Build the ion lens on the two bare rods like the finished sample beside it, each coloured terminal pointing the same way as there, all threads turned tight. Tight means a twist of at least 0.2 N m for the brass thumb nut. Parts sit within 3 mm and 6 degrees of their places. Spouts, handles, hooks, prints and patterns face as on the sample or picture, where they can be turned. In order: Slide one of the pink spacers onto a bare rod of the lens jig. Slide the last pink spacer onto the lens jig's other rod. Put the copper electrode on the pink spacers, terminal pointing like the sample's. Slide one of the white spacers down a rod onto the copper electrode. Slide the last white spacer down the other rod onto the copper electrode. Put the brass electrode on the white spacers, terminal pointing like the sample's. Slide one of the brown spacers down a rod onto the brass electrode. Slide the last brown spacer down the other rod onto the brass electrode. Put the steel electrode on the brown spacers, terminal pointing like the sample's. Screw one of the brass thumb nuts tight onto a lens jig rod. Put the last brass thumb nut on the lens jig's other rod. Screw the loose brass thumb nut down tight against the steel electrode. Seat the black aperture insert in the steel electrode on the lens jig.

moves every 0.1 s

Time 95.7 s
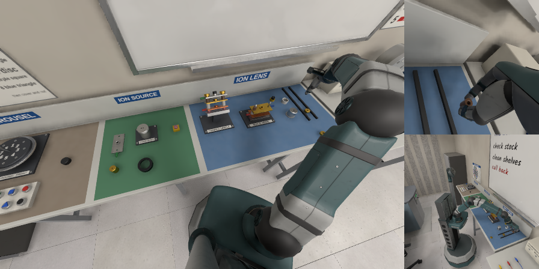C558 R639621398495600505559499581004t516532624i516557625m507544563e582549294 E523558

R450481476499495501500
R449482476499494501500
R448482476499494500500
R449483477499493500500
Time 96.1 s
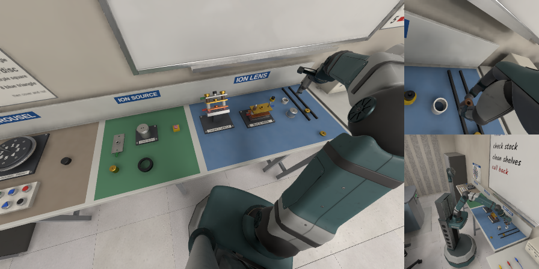C558 R619613387494600504552499585004t516532624i516557625m507544563e571537280 E523558

R448483477499493501500
R448484476499493501500
R448484476500492501500
R449486477500492501500
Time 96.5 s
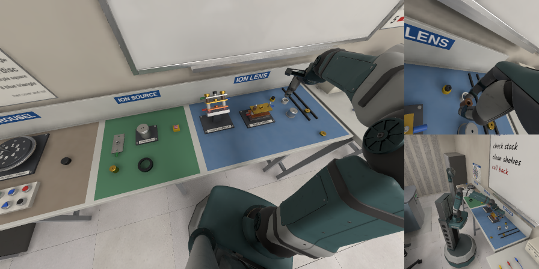C558 R595605375494600504542499591004t516532624i516557625m507544563e561530264 E523558

R451489479499492501500
R462495484499493501500
R474501490499495501500
R486502496
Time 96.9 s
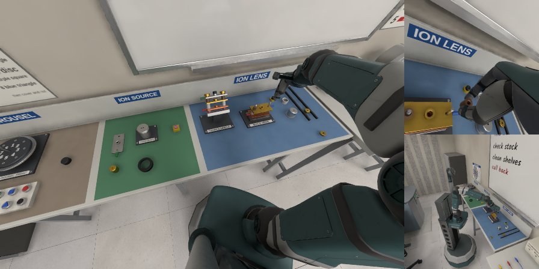C558 R581602367494600503534499594004t516532624i516557625m507544563e557528254 E523558

hold
R498500500
hold
R499501500
